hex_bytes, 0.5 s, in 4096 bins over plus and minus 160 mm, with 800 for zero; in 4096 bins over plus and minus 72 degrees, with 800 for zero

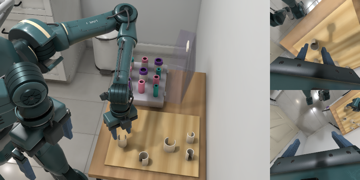R -185 598 391, 0 100 0, 52 0 85, 110. L -52 963 716, 0 100 1, 87 0 50, 46. Base. Camera 1040, 0 72 70, 100 0 0

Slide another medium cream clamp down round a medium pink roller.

8008008008008008000007EA7EE88A7FD808806957800800800
